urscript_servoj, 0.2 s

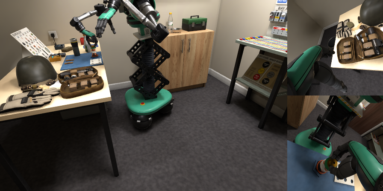R joints 94 11 -99 63 123 -97 -119, 459 -9 868, 1 0 -100, -98 18 -1, 19, tips 15 29 124, 23 62 125, 7 64 125, -10 40 62, -21 39 56. L joints -13 54 57 133 54 -105 33, 346 478 1032, 0 1 -100, -85 -53 -1, 96, tips 15 12 123, 21 -106 124, 4 -106 125, -12 -107 122, -28 -104 102. Torso joints 231. Base. Camera 388 1541 1207, -19 -84 -51, -97 25 -5
servoj([1.6415, 0.1941, -1.7272, 1.0966, 2.1490, -1.7004, -2.0746]) # right
rq_move(206) # right
set_thumb([0.015, 0.029, 0.124]) # right
set_index([0.023, 0.062, 0.125]) # right
set_middle([0.007, 0.064, 0.125]) # right
set_ring([-0.010, 0.040, 0.062]) # right
set_little([-0.021, 0.039, 0.056]) # right
servoj([-0.2257, 0.9464, 0.9927, 2.3287, 0.9454, -1.8361, 0.5844]) # left
rq_move(0) # left
set_thumb([0.015, 0.012, 0.123]) # left
set_index([0.021, -0.106, 0.124]) # left
set_middle([0.004, -0.106, 0.125]) # left
set_ring([-0.012, -0.107, 0.122]) # left
set_little([-0.028, -0.104, 0.102]) # left
set_torso([0.231])
set_base([0.000, 0.000, 0.0000])

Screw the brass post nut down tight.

servoj([1.6451, 0.4010, -1.7157, 1.3240, 2.2097, -1.3866, -1.6379]) # right
rq_move(244) # right
set_thumb([0.016, 0.039, 0.121]) # right
set_index([0.023, 0.058, 0.123]) # right
set_middle([0.006, 0.057, 0.122]) # right
set_ring([-0.010, 0.040, 0.060]) # right
set_little([-0.020, 0.040, 0.054]) # right
servoj([-0.2238, 0.9484, 0.9949, 2.3286, 0.9478, -1.8390, 0.5848]) # left
set_torso([0.230])
